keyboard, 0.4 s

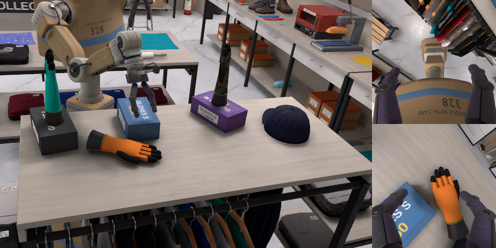R -72 618 1122, 31 85 -43, -43 -28 -86, 100, tips 0 -59 146, 0 58 146. L -151 470 1655, 0 100 0, -44 0 -90, 126, tips 0 75 146, 0 -74 147. Camera 747, 5 50 86, 99 -10 0

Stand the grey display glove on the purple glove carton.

R> a71 f32 s57 i13 q11 j13
